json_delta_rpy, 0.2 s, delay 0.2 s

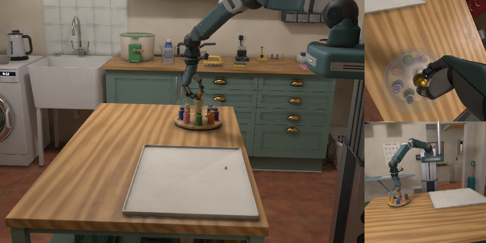R 557 -345 1009, -53 -29 -80, 70 38 -60, 21, tips 15 31 124, 24 66 125, 6 67 125. Base. Camera 399 1516 1469, 12 -94 -31, -99 -13 2

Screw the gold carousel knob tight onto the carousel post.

{"arm": {"position": {"x": -0.6, "y": -1.4, "z": -0.3}, "rotation": {"roll": 0.1, "pitch": 0.1, "yaw": -23.5}, "grip": 0.06, "index": {"index_x": -0.6, "index_y": -1.3, "index_z": -0.3}, "middle": {"middle_x": 0.5, "middle_y": 1.5, "middle_z": 0.0}}}
